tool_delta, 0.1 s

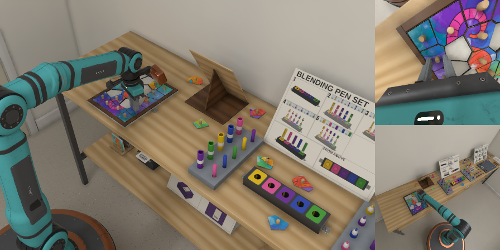R -223 1059 1212, 0 100 -1, -56 0 83, 27. Base. Camera 1092, 0 69 72, 100 1 0

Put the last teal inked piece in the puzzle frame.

R501491456500500500500 B500500500
